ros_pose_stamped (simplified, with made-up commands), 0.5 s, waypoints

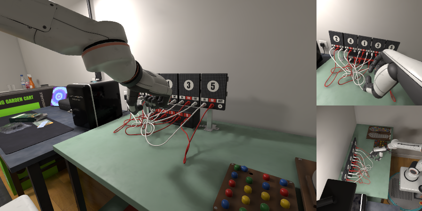R 517 -35 938, 27 42 -87, 96 -22 20, 4, tips 25 48 154, 26 85 157, 9 62 105, -14 57 93, -30 56 85. Base. Camera 131 -386 1097, 77 58 -28, 59 -81 -6
pose: {position: {x: 0.5166, y: -0.0347, z: 0.9379}, orientation: {x: -0.739, y: -0.621, z: -0.248, w: 0.076}}
gripper: {position: 0.0037}
thumb: {thumb_x: 0.0249, thumb_y: 0.0483, thumb_z: 0.1545}
index: {index_x: 0.0257, index_y: 0.0848, index_z: 0.1570}
middle: {middle_x: 0.0085, middle_y: 0.0618, middle_z: 0.1053}
ring: {ring_x: -0.0142, ring_y: 0.0570, ring_z: 0.0934}
little: {little_x: -0.0305, little_y: 0.0555, little_z: 0.0846}
base: {forward: 0.0000, left: 0.0000, turn_left: 0.000}

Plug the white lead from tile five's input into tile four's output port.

pose: {position: {x: 0.4898, y: -0.0574, z: 0.9193}, orientation: {x: -0.688, y: -0.686, z: -0.173, w: 0.164}}
gripper: {position: 0.0036}
thumb: {thumb_x: 0.0249, thumb_y: 0.0483, thumb_z: 0.1544}
index: {index_x: 0.0254, index_y: 0.0844, index_z: 0.1570}
middle: {middle_x: 0.0084, middle_y: 0.0619, middle_z: 0.1056}
ring: {ring_x: -0.0142, ring_y: 0.0572, ring_z: 0.0928}
little: {little_x: -0.0301, little_y: 0.0555, little_z: 0.0845}
